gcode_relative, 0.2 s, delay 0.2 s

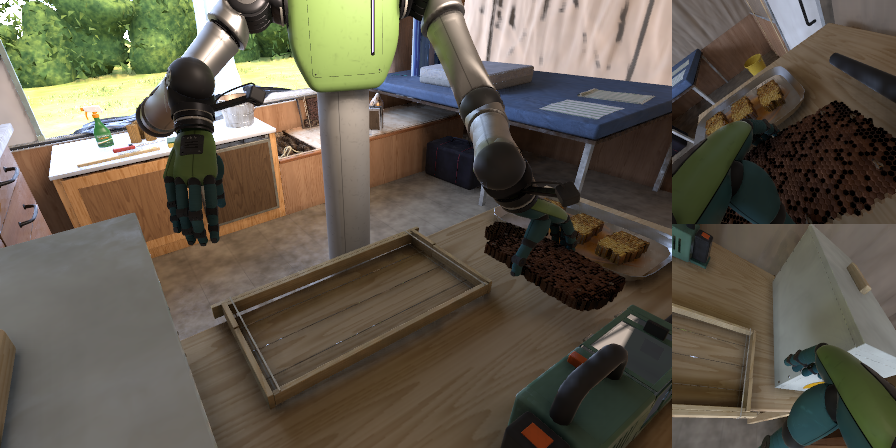R 570 -289 940, 0 0 -100, 100 0 0, 96, tips 15 -12 123, 21 106 124, 4 106 125, -13 107 122, -28 104 102. L 619 272 813, 13 6 -99, 35 -94 -1, 96, tips 15 22 118, 21 -113 120, 4 -115 120, -12 -115 116, -28 -107 100. Camera 1136 -144 1233, -86 8 -50, 12 99 -5

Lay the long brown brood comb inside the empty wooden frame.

T2 G91 G1 X-2.2 Y-30.3 Z2.7 A0.7 B-0.4 C-7.7 S96.0
T2 M100 (ring) -0.1 1.4 0.7
